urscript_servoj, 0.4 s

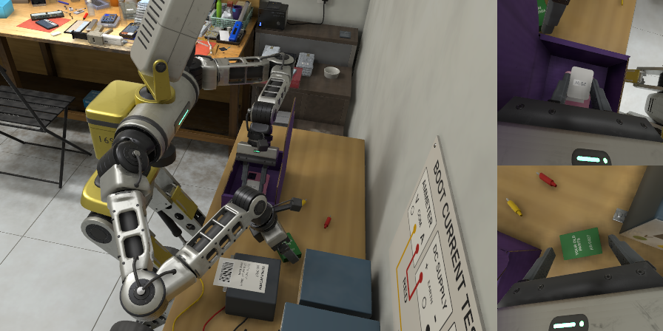R joints 49 56 -50 127 -118 79 26, 432 -167 33, 42 29 -86, 57 -82 0, 101. L joints 88 33 -87 126 -93 62 5, 316 -26 67, 1 -50 -87, -100 -2 0, 37. Torso joints 292. Base. Camera 458 -879 878, -14 75 -65, 97 22 5
servoj([0.8516, 0.9787, -0.8645, 2.2166, -2.0625, 1.3739, 0.4502]) # right
rq_move(21) # right
servoj([1.5344, 0.5715, -1.5271, 2.2058, -1.6316, 1.0888, 0.0929]) # left
rq_move(170) # left
set_torso([0.292])
set_base([0.000, 0.000, 0.0000])

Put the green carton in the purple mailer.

servoj([0.8257, 0.9495, -0.8899, 2.1842, -2.1219, 1.3404, 0.4509]) # right
rq_move(114) # right
servoj([1.4618, 0.5707, -1.5863, 2.1991, -1.7393, 1.0449, 0.0913]) # left
rq_move(206) # left
set_base([0.000, 0.000, 0.0002])
